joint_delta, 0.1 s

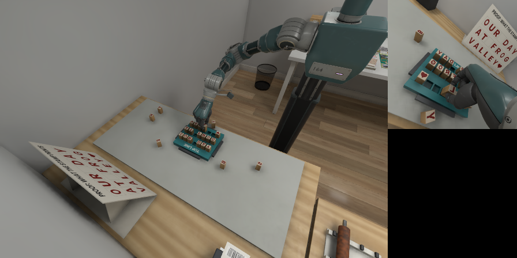R joints -34 51 25 118 49 -54 10, 389 -401 893, 3 1 -100, 100 -2 3, 6, tips 15 33 124, 16 63 125, 6 45 63, -11 43 56, -22 42 51. Torso joints 766. Base. Camera 947 -89 1572, -56 -38 -74, -52 85 -4

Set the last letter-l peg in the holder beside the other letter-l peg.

R500492493496491511496494t501511497i501490497m500500500r500500500l501499500 B500500500
